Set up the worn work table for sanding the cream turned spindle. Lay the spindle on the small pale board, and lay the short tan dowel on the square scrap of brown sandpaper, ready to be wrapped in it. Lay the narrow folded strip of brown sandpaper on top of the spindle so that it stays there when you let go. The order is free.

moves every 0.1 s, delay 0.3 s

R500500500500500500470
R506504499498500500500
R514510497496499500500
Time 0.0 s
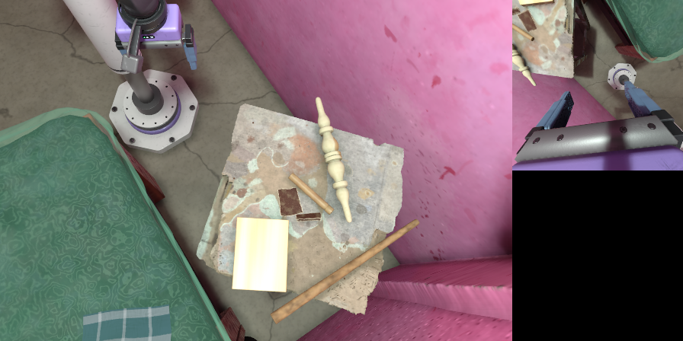C575 R460669346501600497400501496094e419564374

R525517494493498500500
R535523491490497499500
R541527490489496499500
R543528490488496499500
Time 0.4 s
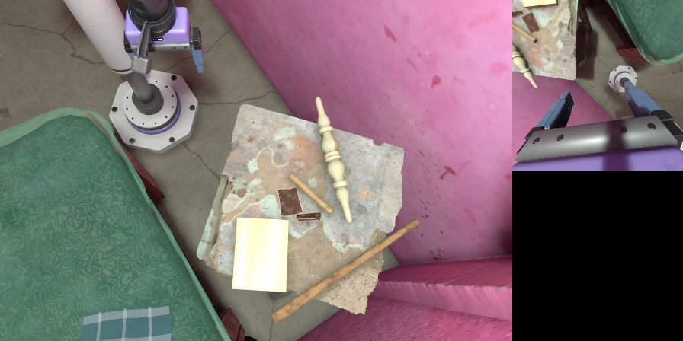C575 R464672345501600493400500495086e423565374

R544528489488497499500
R544528490488497498500
R543529490487497498500
R543529489487496498500
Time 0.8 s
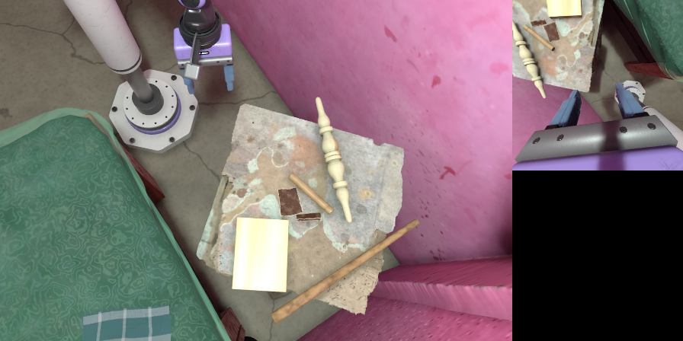C575 R482684340502597476401500490064e440574372

R544528489488496498500
R544528490488497498500
R543528490487497497500
R543528490487496497500
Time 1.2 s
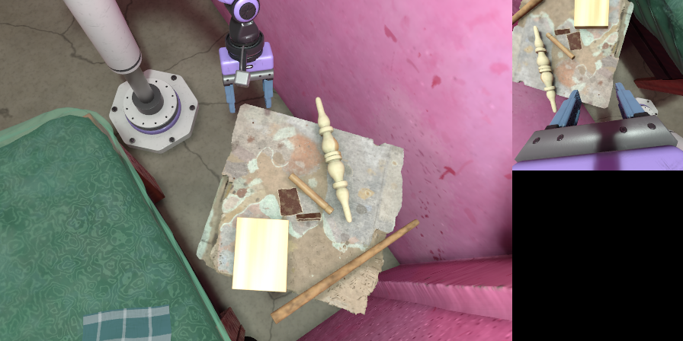C575 R501697336506591459401500485064e458588372

R544526489488496497500
R546524489487496497500
R547520488487496497500
R547515488487496497500
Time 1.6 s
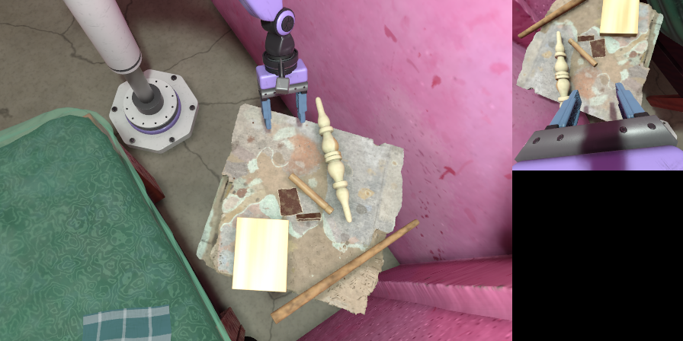C575 R520709332512582444402500479064e471607374

R540509490488497497500
R530505493491498497500
R518502494495498498500
R507500497
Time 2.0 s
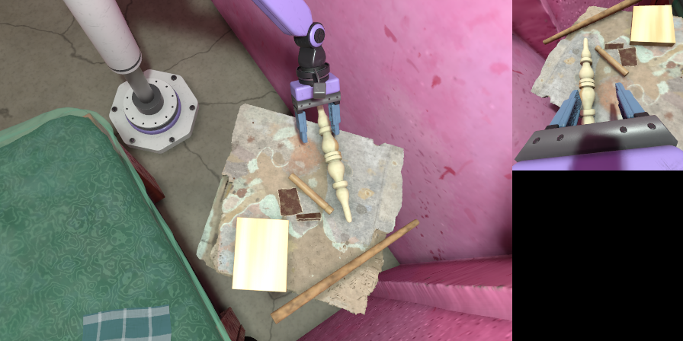C575 R540718327518570431403500474064e481629378

R502499499499500500500
hold
hold
R500505497
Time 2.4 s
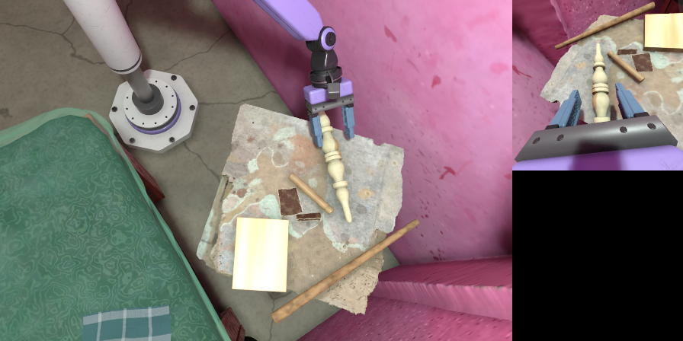C575 R547719326521565427404500472064e484639380

R501512492
R502519491
R502524493
R501522496
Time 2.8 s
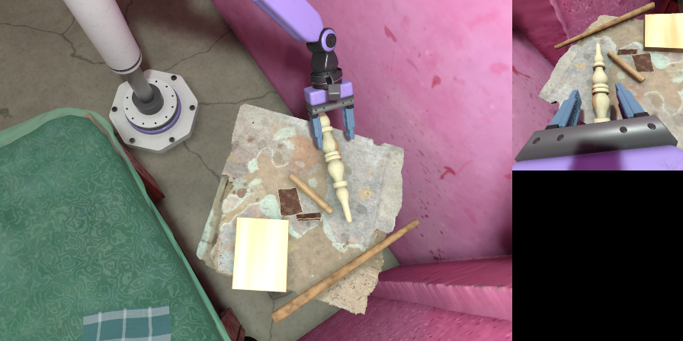C575 R547720325521564426404500472064e484640380

R500516498
R500510500
hold
hold
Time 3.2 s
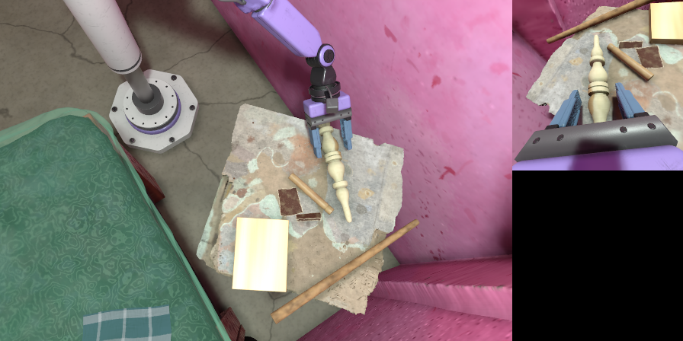C575 R547729322521564426404500473064e485650379

R500499500500500500460
R500500500500500500460
R500500500500500500460
hold
R500500500500500500460
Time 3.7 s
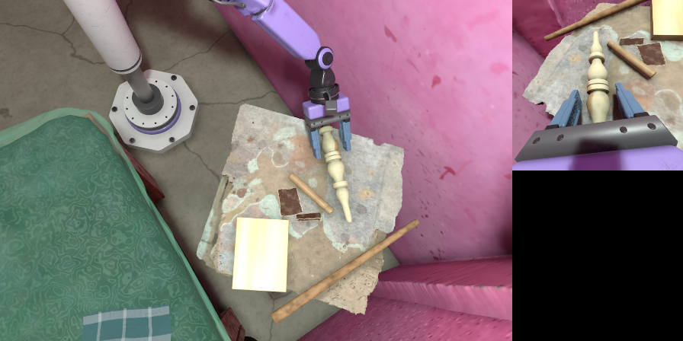C575 R547731322521564426404500472064e484653380

R500501500500500500460
hold
hold
hold
hold
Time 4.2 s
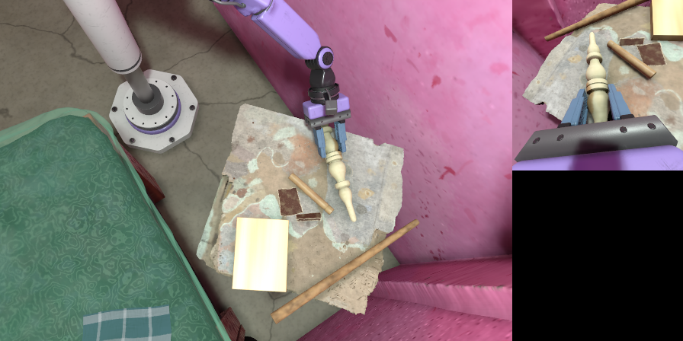C575 R548731322521564426404500473039e484653380

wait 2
R500490499
R498479496
R489473485
R479475473e483471477
R471483463
R469491460
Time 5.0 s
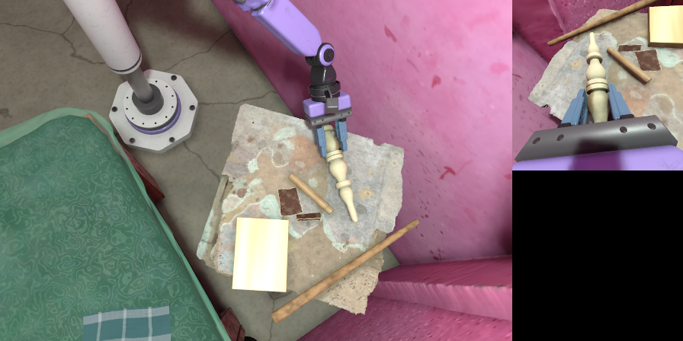C575 R547725321521564426404500472039e484648378

R468497459
R468500459
R467500458
R467499458
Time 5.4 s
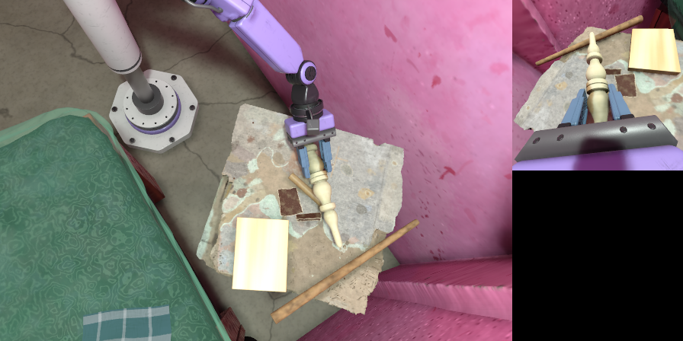C575 R534719304521564426404500472039e476638367

R468499458
R468500459500499500500
R469501460
R471501463
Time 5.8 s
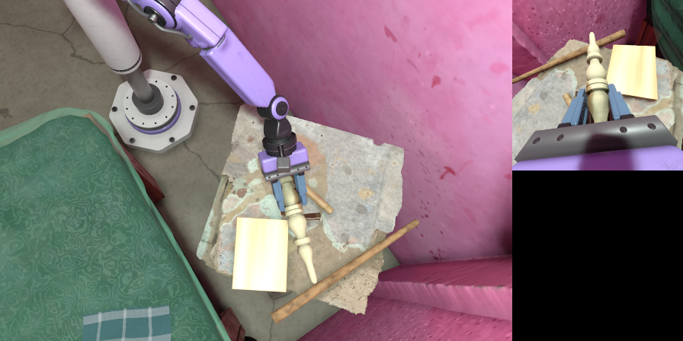C575 R520719286521564426404500472039e466637355

R478503472
R484505481
R492504491
R498501496
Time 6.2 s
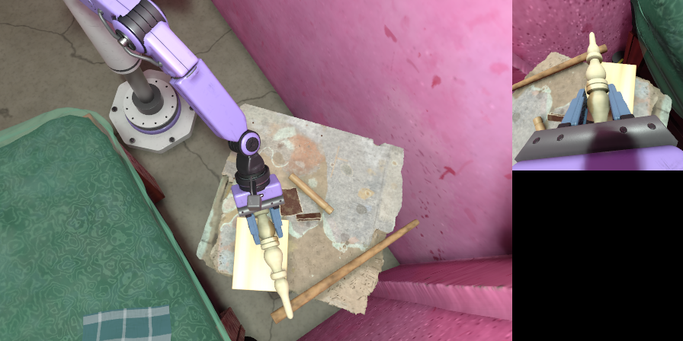C575 R507719269522565427404500471039e456638345

hold
hold
R499508500
R499515500
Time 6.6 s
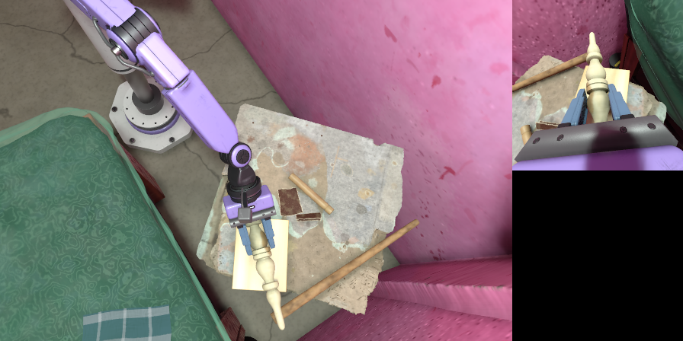C575 R504721265522564427404500471039e454641342

R500514501
R501509501
R500505499
R500502500
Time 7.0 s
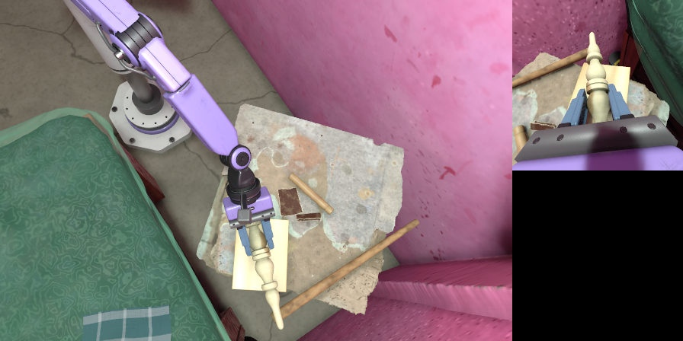C575 R504725265522565427404500471039e454644342

hold
hold
R500500500500500500515
hold
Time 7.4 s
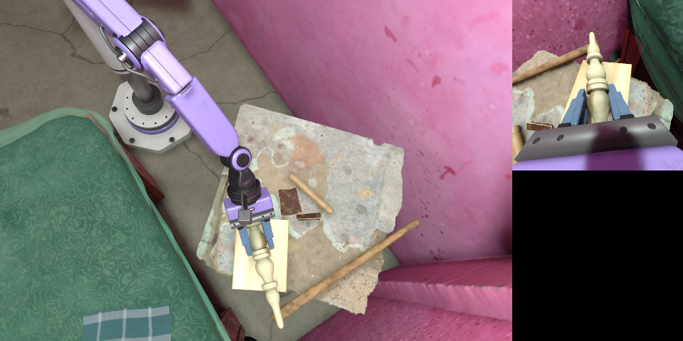C575 R504727265522564427404500471039e454647343

hold
hold
hold
hold
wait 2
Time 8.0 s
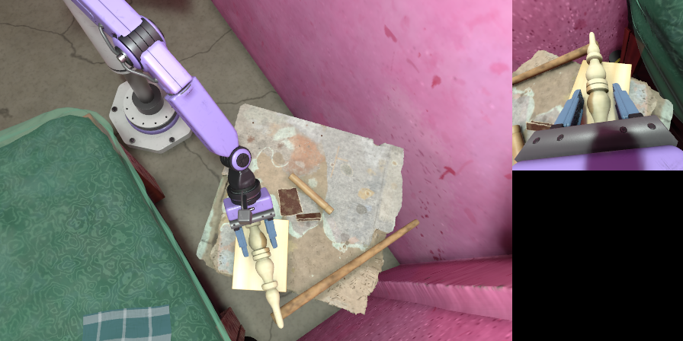C575 R504727265522564427404500472054e454647343

hold
R501489500
R502479501502499501500
R509474506504494502500
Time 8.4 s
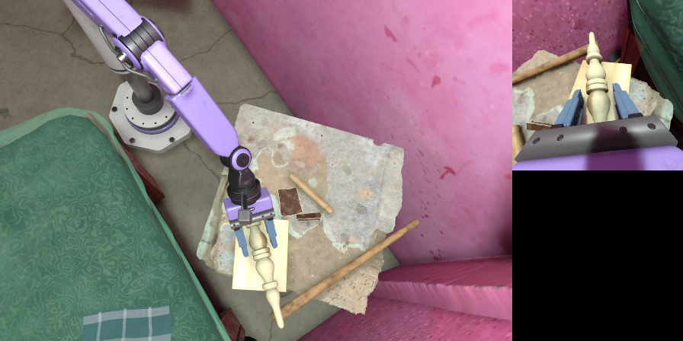C575 R504727265522564427404500471054e454647343

R516475511506488503500
R520483515506485503500
R522492516505483501500
R523499516504482500500
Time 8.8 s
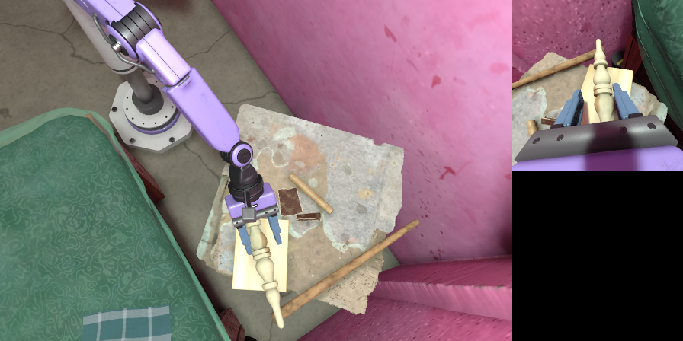C575 R507718267525568431406499465054e455638342

R523502516503482499500
R523505517501482498500
R522507517499483497500
R522512517497484496500
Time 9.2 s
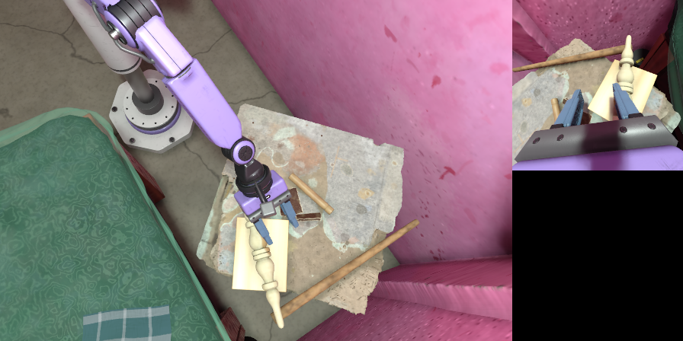C575 R516715274540573444418501442054e457629342

R520515516496485495500
R515514513495489496500
R510511508495494497500
R505506504496497498500
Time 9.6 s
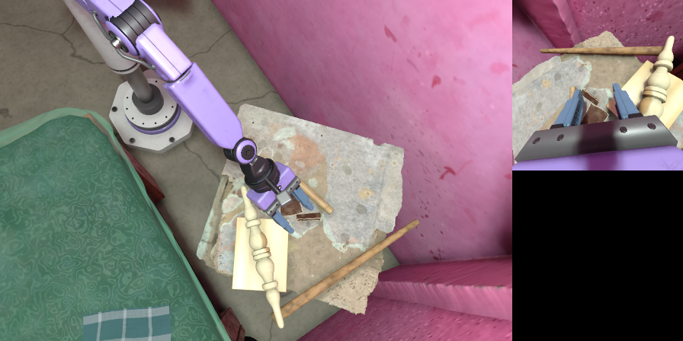C575 R526719282556569455436503423054e455636343

hold
R500500500500500500500
hold
hold
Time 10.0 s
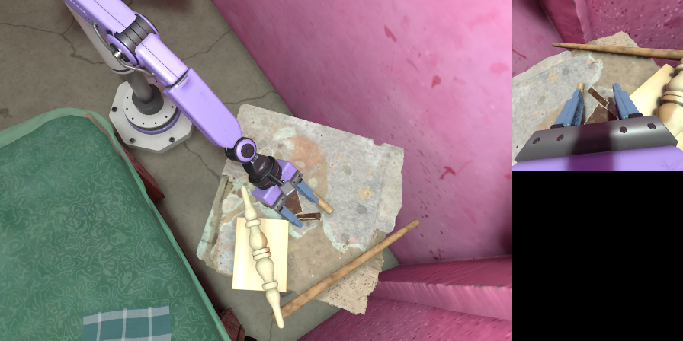C575 R530723285563564456443500418054e451648346

R503508496501501501484
R506516492502501502500
R507519494501501502500
R503520496501501502500
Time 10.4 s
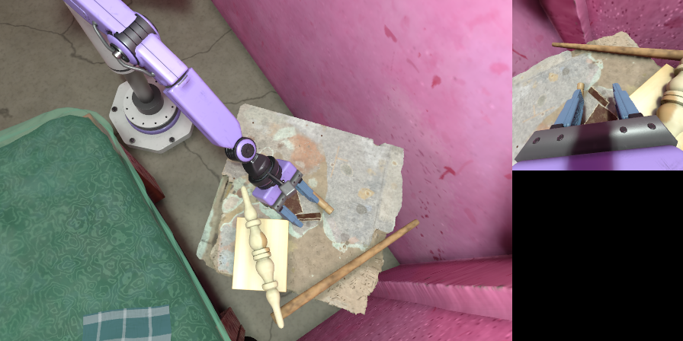C575 R530723284563564456443500418054e451648346

R501517498
R500512499
R500507499
hold
